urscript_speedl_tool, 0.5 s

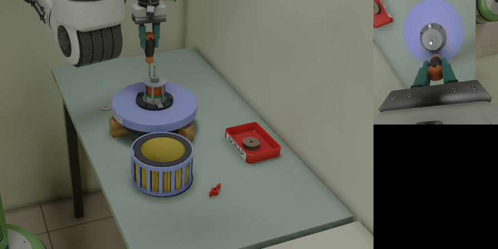R -91 719 1576, 2 100 -5, -95 0 -30, 30. Base. Camera 998, 2 54 84, 100 -3 0

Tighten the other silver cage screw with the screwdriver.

speedl(in_tool([-0.002, 0.004, 0.000, -0.11, 0.00, 2.05]), a=5)
rq_move(197)
set_base([0.000, 0.000, 0.000])
